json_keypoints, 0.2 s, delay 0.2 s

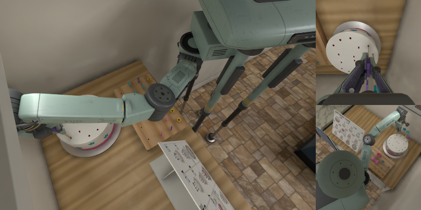R 778 272 1062, 8 -18 -98, 92 39 1, 3. Base. Camera 473 509 1591, -9 -46 -88, -99 16 1
{"arm": {"points": [768.6, 293.5, 1179.7, 767.7, 267.1, 1062.1, 789.3, 276.2, 1062.2]}, "base": [0.0, 0.0, 0.000]}

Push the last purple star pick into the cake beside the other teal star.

{"arm": {"points": [768.6, 293.7, 1168.3, 769.2, 267.8, 1050.8, 787.7, 275.6, 1050.8]}}
